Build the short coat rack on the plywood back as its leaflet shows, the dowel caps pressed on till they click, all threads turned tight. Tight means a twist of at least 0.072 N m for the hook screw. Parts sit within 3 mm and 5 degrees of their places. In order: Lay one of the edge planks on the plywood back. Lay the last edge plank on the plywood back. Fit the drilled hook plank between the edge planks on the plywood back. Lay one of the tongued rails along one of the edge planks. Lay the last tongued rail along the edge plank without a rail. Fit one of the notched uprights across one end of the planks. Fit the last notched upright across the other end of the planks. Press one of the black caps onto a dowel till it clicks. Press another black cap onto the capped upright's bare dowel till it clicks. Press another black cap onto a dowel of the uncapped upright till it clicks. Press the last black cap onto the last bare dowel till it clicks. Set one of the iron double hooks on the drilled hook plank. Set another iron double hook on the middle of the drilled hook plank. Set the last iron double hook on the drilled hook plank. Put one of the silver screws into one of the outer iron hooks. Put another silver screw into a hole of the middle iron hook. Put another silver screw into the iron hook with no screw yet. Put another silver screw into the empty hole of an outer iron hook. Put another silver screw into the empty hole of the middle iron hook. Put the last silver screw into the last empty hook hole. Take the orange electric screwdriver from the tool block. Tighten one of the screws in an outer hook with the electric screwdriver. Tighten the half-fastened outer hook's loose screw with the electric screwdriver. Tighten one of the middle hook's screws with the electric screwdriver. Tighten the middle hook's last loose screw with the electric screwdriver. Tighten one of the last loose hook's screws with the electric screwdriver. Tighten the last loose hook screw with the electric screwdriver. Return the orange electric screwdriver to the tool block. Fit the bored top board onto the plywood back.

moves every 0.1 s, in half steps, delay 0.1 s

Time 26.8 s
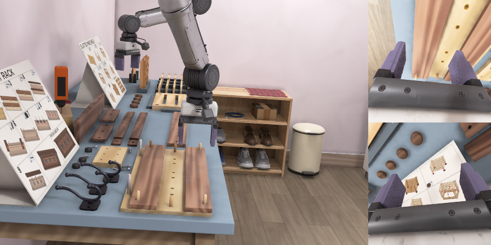C514 R448575738500600500450500413094e516502774 L516594558500600500400500500074e487479524

L488500623
L489500622
L488500620
L488502620e509562549
L486502619
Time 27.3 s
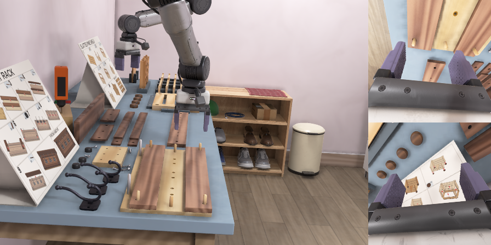C514 R448575738500600500450500413094e516502774 L513594591500600500400500501074e490492533

L486500619
L488500620500502500500
L488500620
L486500619e508558580
L488500617e506556586
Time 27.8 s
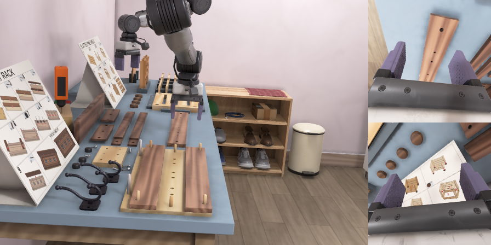C514 R448575738500600500450500413094e516502774 L509594624500600500400500502074e494509551

L488500620e508550593
L489500619e508544596
L489500616e506538596
L489500606500502500500
L491498582
